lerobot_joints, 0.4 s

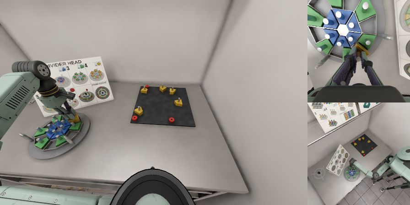R joints -91 101 81 83 80 100 95, 599 428 92, 0 0 -100, 100 2 0, 10. Torso joints 592. Base. Camera 239 -2 507, 73 -2 -68, -2 -100 0
{"j1.pos": -91.5, "j2.pos": 101.5, "j3.pos": 81.0, "j4.pos": 83.2, "j5.pos": 79.7, "j6.pos": 100.1, "j7.pos": 95.2, "grip.pos": 9, "t1.pos": 592.0, "forward.pos": 0.0, "left.pos": 0.0, "turn_left.pos": 0.0}

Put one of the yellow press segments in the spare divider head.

{"j1.pos": -91.5, "j2.pos": 100.9, "j3.pos": 81.5, "j4.pos": 83.5, "j5.pos": 80.0, "j6.pos": 99.6, "j7.pos": 93.4, "grip.pos": 5, "t1.pos": 592.0, "forward.pos": 0.0, "left.pos": 0.1, "turn_left.pos": 0.0}
